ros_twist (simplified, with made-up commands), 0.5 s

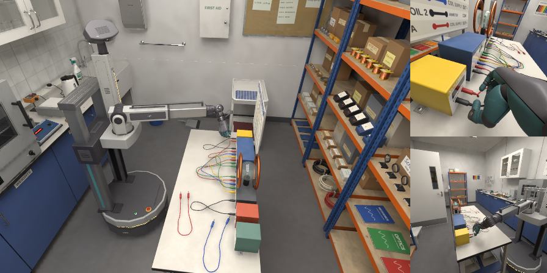R 863 59 65, 47 -5 -88, -9 -100 0, 9, tips 17 28 104, 18 67 105, 7 36 85, -8 32 78, -18 32 69. Base. Camera 761 -1442 1152, -5 81 -59, 100 7 1

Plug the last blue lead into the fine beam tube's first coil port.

twist: {linear: {x: 0.000, y: -0.001, z: 0.000}, angular: {x: 0.00, y: 0.00, z: 0.00}}
gripper: {position: 0.008}
thumb: {thumb_x: 0.000, thumb_y: 0.000, thumb_z: 0.000}
index: {index_x: 0.000, index_y: 0.000, index_z: 0.000}
middle: {middle_x: 0.000, middle_y: -0.001, middle_z: 0.003}
ring: {ring_x: 0.000, ring_y: 0.000, ring_z: 0.000}
little: {little_x: 0.000, little_y: 0.000, little_z: 0.000}
cmd_vel: {linear: {x: -0.007, y: -0.187}, angular: {z: 0.003}}
